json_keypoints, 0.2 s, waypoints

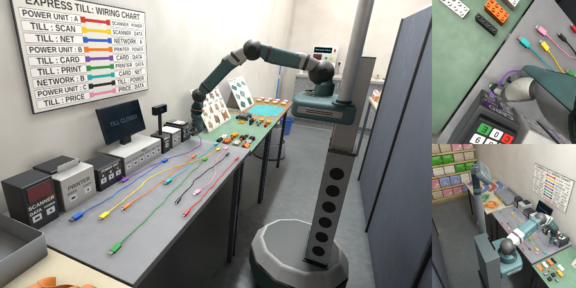R 694 130 846, 69 -5 -72, -72 11 -69, 0, tips 49 51 116, 21 50 122, 5 36 70. Base. Camera -40 1382 1343, 38 -85 -36, -90 -43 5
{"arm": {"points": [611.2, 135.0, 932.6, 701.0, 128.5, 852.6, 686.7, 130.6, 838.8], "thumb": [49.1, 50.7, 116.2], "index": [21.4, 50.2, 121.9], "middle": [5.3, 36.1, 70.4]}, "base": [0.0, 0.0, 0.000]}

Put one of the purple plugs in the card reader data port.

{"arm": {"points": [614.2, 136.1, 931.9, 704.7, 131.0, 852.6, 690.4, 133.0, 838.8], "thumb": [39.4, 53.5, 117.5], "index": [20.0, 47.0, 121.3], "middle": [5.3, 36.5, 70.5]}, "base": [0.7, 0.0, -0.001]}
